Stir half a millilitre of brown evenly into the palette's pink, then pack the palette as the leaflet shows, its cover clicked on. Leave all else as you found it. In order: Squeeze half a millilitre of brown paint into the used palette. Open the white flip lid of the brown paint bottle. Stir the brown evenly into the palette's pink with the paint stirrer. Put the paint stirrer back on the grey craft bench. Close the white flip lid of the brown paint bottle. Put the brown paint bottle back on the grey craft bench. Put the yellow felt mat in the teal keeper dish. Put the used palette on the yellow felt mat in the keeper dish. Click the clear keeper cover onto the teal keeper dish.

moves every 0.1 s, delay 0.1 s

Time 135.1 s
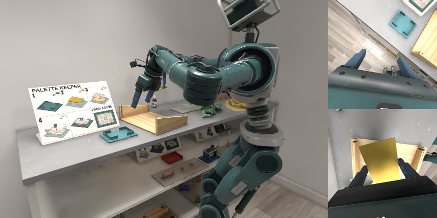C516 R485559581500600500590500457086e559522608 L475554450462591518544500590091e523522377

B509532574
B509530569
B508527563
B508524555
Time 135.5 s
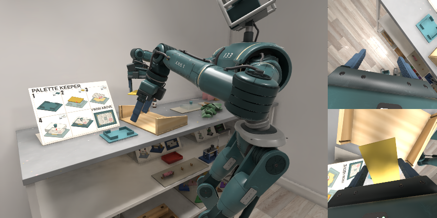C516 R460559541500600500597500478086e526522583 L479554411459591510523500597091e542522350

B506519544
B505513531
B503507518
hold
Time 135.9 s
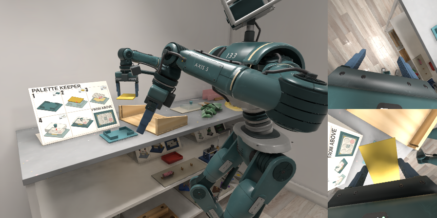C516 R451558517500600500599500490086e509522564 L484554391458591505512500599091e556522335

hold
hold
hold
hold
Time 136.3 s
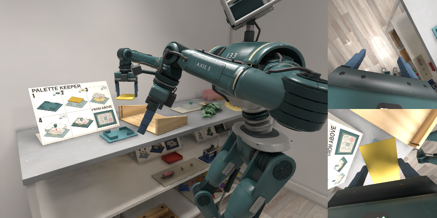C516 R450559517500600500599500490086e508522563 L485554390458591505511500599091e557522335

R498504499
R497510499500502500500
R494518497500506500500
R491526495500511500500
